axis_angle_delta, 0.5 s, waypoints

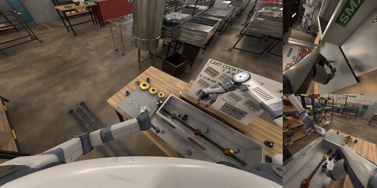R 441 -389 1012, -44 23 -87, 46 89 0, 17, tips 15 24 124, 15 70 125, 6 43 74, -10 40 66, -21 39 59. L 445 -9 854, 23 37 -90, -86 52 -1, 4, tips 15 -33 124, 16 -59 125, 7 -45 63, -10 -42 57, -22 -42 51. Base. Head 0 52. Camera 125 0 1524, 62 0 -79, 0 -100 0

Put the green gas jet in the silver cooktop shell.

right position: 0.0 0.0 0.0; gripper: 1.7; thumb: 0.0 0.0 0.0; index: 0.0 -0.1 0.0; middle: 0.0 0.0 0.0; ring: 0.0 0.0 0.0; little: 0.0 0.0 0.0
left position: -0.1 -0.2 -0.7; rotation: 0.78 -0.55 -0.30 21.1; gripper: 0.0; thumb: 0.0 -0.7 -0.2; index: 0.1 0.6 -0.2; middle: 0.0 0.0 0.0; ring: 0.0 0.0 0.0; little: 0.0 0.0 0.0
base: 0.0 0.0 0.0
